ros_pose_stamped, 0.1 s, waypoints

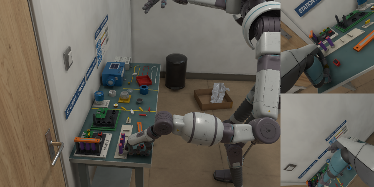R 603 25 1373, 46 73 -51, 70 -65 -30, 119, tips 21 -14 152, 30 130 154, 6 130 155. L 637 556 798, 1 0 -100, -100 -1 -1, 3, tips 24 -40 133, 27 -74 134, 9 -54 83. Base. Camera 504 1615 1807, 10 -85 -52, -99 -11 -1
right_pose: {position: {x: 0.6032, y: 0.0250, z: 1.3726}, orientation: {x: -0.825, y: -0.278, z: -0.382, w: 0.312}}
right_gripper: {position: 0.1190}
right_thumb: {thumb_x: 0.0213, thumb_y: -0.0136, thumb_z: 0.1519}
right_index: {index_x: 0.0299, index_y: 0.1296, index_z: 0.1536}
right_middle: {middle_x: 0.0057, middle_y: 0.1302, middle_z: 0.1545}
left_pose: {position: {x: 0.6368, y: 0.5559, z: 0.7984}, orientation: {x: -0.710, y: 0.704, z: -0.002, w: 0.004}}
left_gripper: {position: 0.0034}
left_thumb: {thumb_x: 0.0240, thumb_y: -0.0400, thumb_z: 0.1331}
left_index: {index_x: 0.0268, index_y: -0.0738, index_z: 0.1345}
left_middle: {middle_x: 0.0088, middle_y: -0.0536, middle_z: 0.0832}
base: {forward: 0.0000, left: 0.0000, turn_left: 0.000}

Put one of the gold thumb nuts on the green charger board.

right_pose: {position: {x: 0.6036, y: 0.0251, z: 1.3729}, orientation: {x: -0.825, y: -0.277, z: -0.381, w: 0.312}}
left_pose: {position: {x: 0.6368, y: 0.5559, z: 0.8014}, orientation: {x: -0.707, y: 0.707, z: -0.001, w: 0.004}}
left_gripper: {position: 0.0004}
left_thumb: {thumb_x: 0.0249, thumb_y: -0.0433, thumb_z: 0.1324}
left_index: {index_x: 0.0273, index_y: -0.0701, index_z: 0.1335}
left_middle: {middle_x: 0.0088, middle_y: -0.0536, middle_z: 0.0802}
base: {forward: 0.0004, left: 0.0001, turn_left: 0.000}
